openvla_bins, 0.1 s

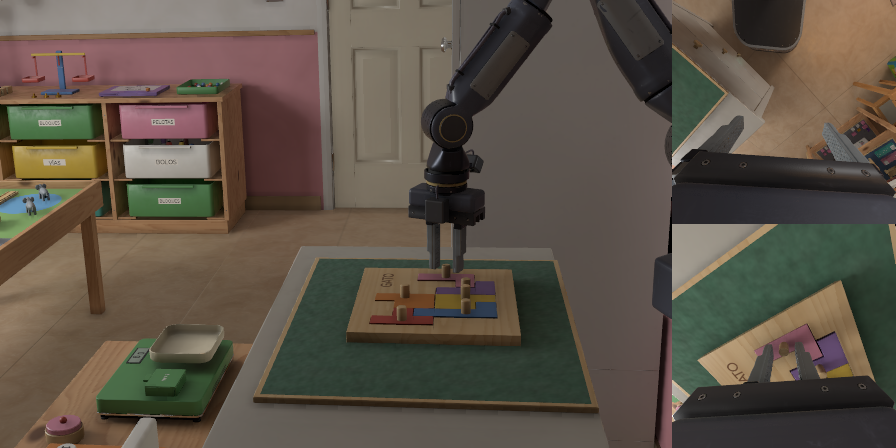R 176 61 1537, 3 96 29, 86 12 -50, 30. L 431 5 935, 3 96 29, 56 22 -80, 110. Base. Camera 557, -3 -96 -29

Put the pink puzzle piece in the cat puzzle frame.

132 113 123 128 128 128 69 128 128 128 128 128 128 255 128 128 128
